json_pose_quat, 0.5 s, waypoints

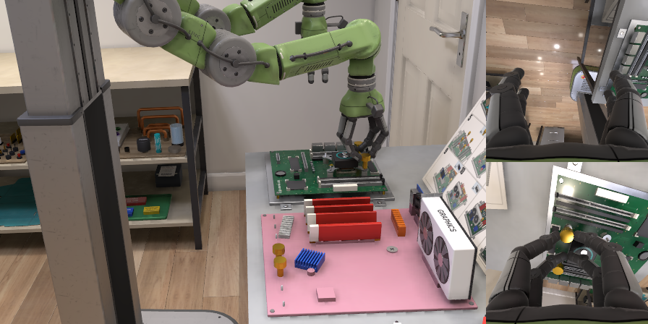R 532 34 68, 4 1 -100, -94 -32 -5, 17, tips 18 -16 146, 18 17 146, -18 7 143, -18 -7 143. L 435 357 168, 0 0 -100, 13 -99 0, 126, tips 18 74 147, 18 -74 147, -18 -74 147, -18 74 147. Base. Camera 368 -1186 588, -8 91 -41, 100 7 -4
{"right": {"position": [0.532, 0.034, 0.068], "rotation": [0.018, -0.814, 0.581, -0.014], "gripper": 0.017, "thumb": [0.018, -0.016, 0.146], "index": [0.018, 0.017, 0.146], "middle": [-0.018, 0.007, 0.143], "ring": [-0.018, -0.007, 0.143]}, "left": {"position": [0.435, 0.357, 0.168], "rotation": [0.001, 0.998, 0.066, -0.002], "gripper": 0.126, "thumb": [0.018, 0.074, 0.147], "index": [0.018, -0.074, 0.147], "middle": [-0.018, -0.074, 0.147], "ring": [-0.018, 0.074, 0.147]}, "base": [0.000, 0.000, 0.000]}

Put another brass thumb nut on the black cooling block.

{"right": {"position": [0.552, 0.029, 0.068], "rotation": [0.019, -0.364, 0.931, -0.016], "gripper": 0.002, "thumb": [0.019, -0.008, 0.143], "index": [0.018, 0.005, 0.142], "middle": [-0.018, 0.006, 0.143], "ring": [-0.018, -0.006, 0.143]}, "left": {"position": [0.435, 0.356, 0.168], "rotation": [0.000, 0.998, 0.066, -0.002]}}
